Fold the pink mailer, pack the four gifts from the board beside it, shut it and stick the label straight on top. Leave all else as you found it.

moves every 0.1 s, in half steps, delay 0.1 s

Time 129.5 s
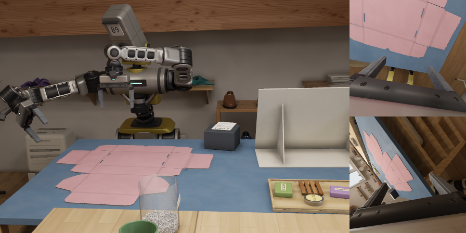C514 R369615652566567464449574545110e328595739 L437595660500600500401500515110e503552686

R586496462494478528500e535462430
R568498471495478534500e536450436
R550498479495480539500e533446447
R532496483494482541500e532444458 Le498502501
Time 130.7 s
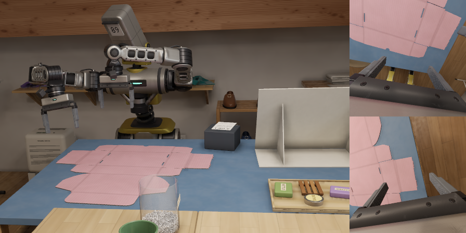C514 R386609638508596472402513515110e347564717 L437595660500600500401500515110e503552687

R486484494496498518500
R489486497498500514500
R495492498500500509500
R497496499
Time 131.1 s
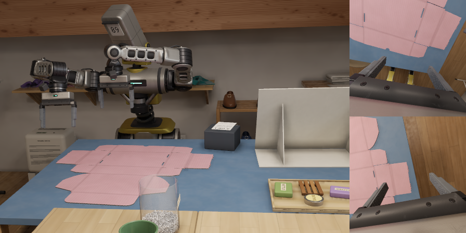C514 R383605637496595470401501514110e350560716 L437595660500600500401500515110e503552687

hold
hold
R503504494498500501460 L506502495498500501478
R519526467496500502460 L536516461494500501500
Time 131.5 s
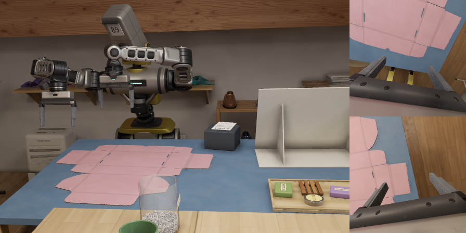C514 R383605637496595469401500514096e350560716 L437595660500600500401500515110e503552687

R536550439496500500460 L571534425488500502460
R542562421496500500460 L590542408486498503460
R542562421494500501460 L590542408485498501460
R543562423494500501470 L586538410483500502460
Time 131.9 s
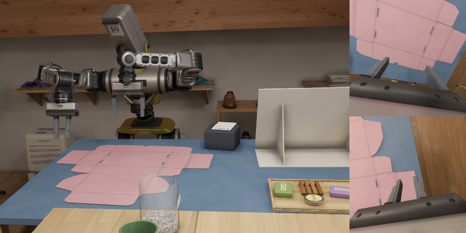C514 R392617622495594467401500514016e363567705 L454603642498599490401500515070e516558685

R539558428494500501500 L588540409483500502460
R526534455 L590540408485500501460
R510510484 L587540407485498501460
L586540410483498502500
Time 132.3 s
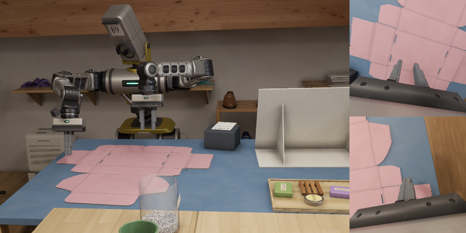C514 R397625612495593465401500514000e375574699 L473612622497598479401500514021e525565685

L588540409483500502500
L588540409483500502500
L587538407483500502500
L587538407483498502500
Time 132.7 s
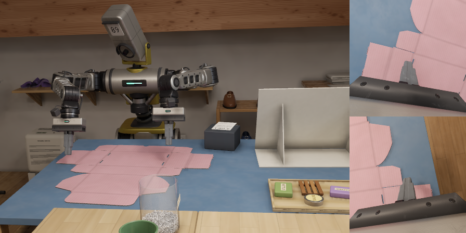C514 R397625612495593464401500514000e375574700 L492620602495594467401500514000e528573684

L579536414483498502500
L548522445
L515506481496500500500
hold
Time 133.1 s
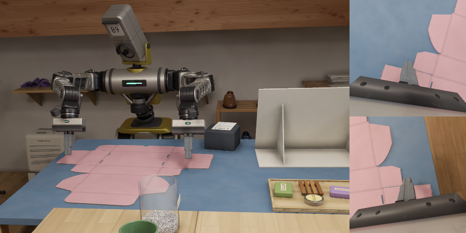C514 R397625612495593464401500514000e375574700 L504626590494592460401500514000e524578682

hold
hold
hold
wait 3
R504530500 L495528503
